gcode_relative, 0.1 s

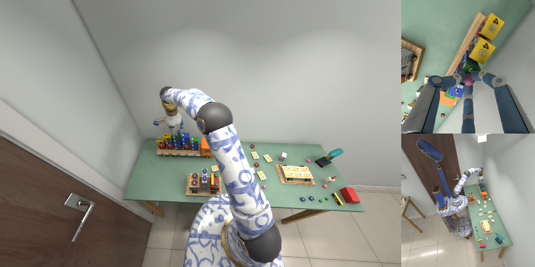R 531 331 215, 1 1 -100, 100 1 1, 11, tips 0 -12 146, 13 7 146, -12 8 145. Base. Camera 18 156 800, 66 4 -75, 6 -100 0

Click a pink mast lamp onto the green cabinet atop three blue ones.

G91 G1 X-0.2 Y0.8 Z-2.5 A0.0 B0.0 C0.0 S0.6
